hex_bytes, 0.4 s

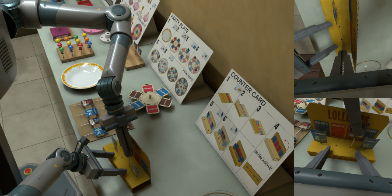R -124 1041 832, 68 59 43, 54 0 -84, 86. L -77 973 828, 24 90 -37, 84 0 54, 5. Base. Camera 1091, -1 65 76, 100 1 0

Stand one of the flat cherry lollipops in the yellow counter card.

80080080080080080053F8297EB8017EF7B6808FFF800800800
